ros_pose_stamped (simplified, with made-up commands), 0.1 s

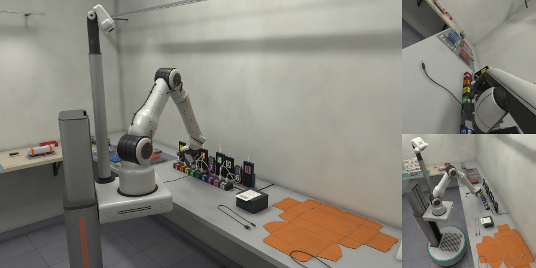R 460 478 874, 23 23 -95, -11 97 21, 3, tips 24 49 154, 25 85 156, 9 62 105, -14 57 94, -30 55 84. Base. Camera -144 -1293 1538, 35 91 -24, 93 -36 -1
pose: {position: {x: 0.4597, y: 0.4782, z: 0.8737}, orientation: {x: -0.041, y: 0.986, z: 0.109, w: 0.121}}
gripper: {position: 0.0034}
thumb: {thumb_x: 0.0244, thumb_y: 0.0486, thumb_z: 0.1544}
index: {index_x: 0.0254, index_y: 0.0850, index_z: 0.1564}
middle: {middle_x: 0.0091, middle_y: 0.0616, middle_z: 0.1051}
ring: {ring_x: -0.0142, ring_y: 0.0574, ring_z: 0.0936}
little: {little_x: -0.0302, little_y: 0.0554, little_z: 0.0843}
base: {forward: 0.0000, left: 0.0000, turn_left: 0.000}

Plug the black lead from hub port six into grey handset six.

pose: {position: {x: 0.4422, y: 0.4834, z: 0.8699}, orientation: {x: -0.064, y: 0.992, z: 0.087, w: 0.060}}
gripper: {position: 0.0031}
thumb: {thumb_x: 0.0246, thumb_y: 0.0492, thumb_z: 0.1550}
index: {index_x: 0.0255, index_y: 0.0842, index_z: 0.1571}
middle: {middle_x: 0.0091, middle_y: 0.0618, middle_z: 0.1054}
ring: {ring_x: -0.0143, ring_y: 0.0574, ring_z: 0.0938}
little: {little_x: -0.0302, little_y: 0.0560, little_z: 0.0836}
base: {forward: 0.0000, left: -0.0001, turn_left: 0.000}
